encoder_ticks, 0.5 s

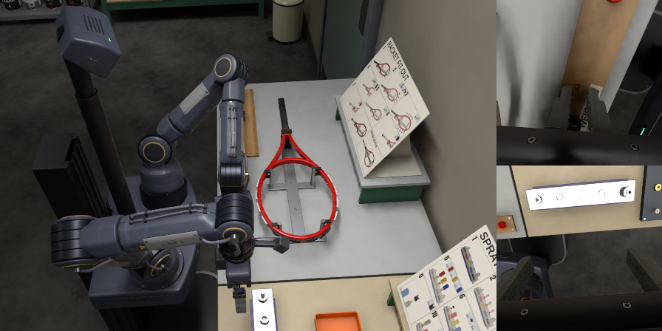R joints -46 -14 -43 88 -31 102 -3, 307 -388 345, 0 0 -100, 0 -100 0, 110. L joints -3 48 47 123 -60 58 15, 296 1 44, 0 0 -100, -98 -19 0, 17. Torso joints 523. Base. Camera 322 -901 1231, 2 70 -72, 100 -5 -3
1528,1885,1558,3048,1701,3212,2012,110,2016,2597,2587,3444,1361,2712,2214,17,523,0,0,2048

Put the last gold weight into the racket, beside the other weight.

1528,1885,1557,3048,1701,3213,2012,110,2009,2628,2553,3450,1317,2686,2223,17,523,0,0,2048
